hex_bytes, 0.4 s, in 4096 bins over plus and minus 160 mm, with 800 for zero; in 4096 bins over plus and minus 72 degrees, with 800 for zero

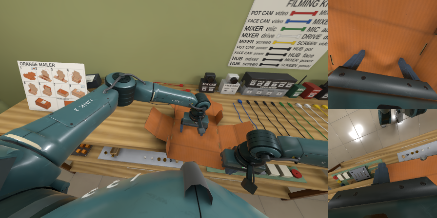R 255 471 139, 0 100 0, -98 0 21, 0. L 148 494 336, 0 100 1, -97 0 22, 95. Base. Head 12 44. Camera 509, 0 69 72, 100 0 0

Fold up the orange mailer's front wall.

73B8006C2800800800FFF8008008008008008001FB800800800800800
